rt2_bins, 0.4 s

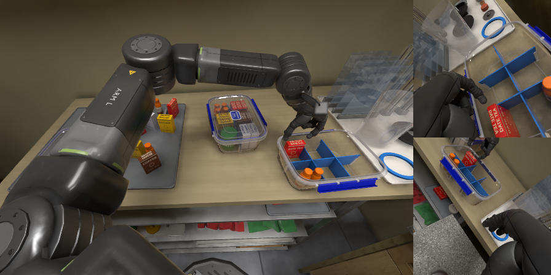R 460 -399 1021, 0 0 -100, 50 86 0, 96, tips 15 -12 123, 21 106 124, 4 106 125, -13 107 122, -28 104 102. L 552 17 955, -4 4 -100, -69 72 6, 45, tips 15 1 124, 20 -74 125, 6 -43 74, -10 -40 66, -22 -39 60. Base. Head 34 43. Camera 100 44 1340, 55 41 -73, 55 -83 -4

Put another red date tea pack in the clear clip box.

0 128 128 128 128 128 128 0 128 128 128 128 128 128 128 128 128 128 128 128 128 128 128 123 192 141 127 126 164 142 128 122 128 125 120 129 128 128 128 128 128 128 128 128 128 128 128 128 128 128
